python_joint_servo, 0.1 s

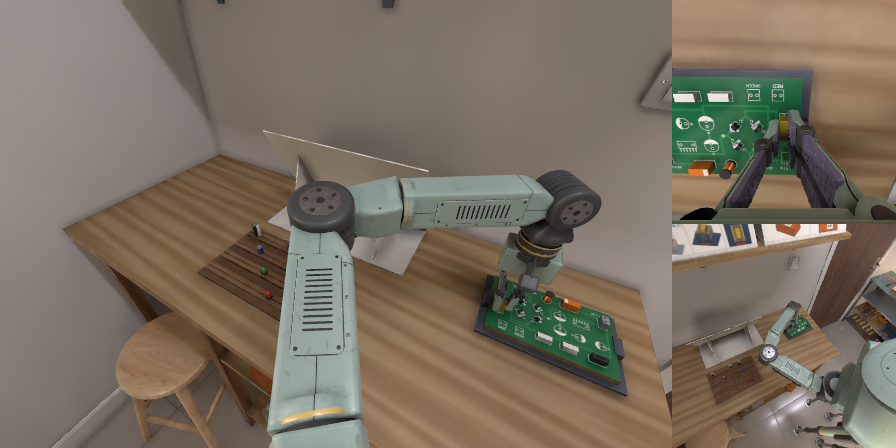R joints -10 99 86 99 81 92 119, 617 -337 48, 0 -1 -100, 49 87 -1, 9. Torso joints 618. Base. Camera 242 1 540, 78 1 -62, 1 -100 0
arm.servo_j([-0.166, 1.720, 1.501, 1.732, 1.414, 1.607, 2.077])
arm.gripper.move(0.009)
torso.move(0.618)
base.move(0.000, 0.000, 0.000)

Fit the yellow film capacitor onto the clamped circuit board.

arm.servo_j([-0.166, 1.718, 1.504, 1.733, 1.417, 1.605, 2.076])
arm.gripper.move(0.000)
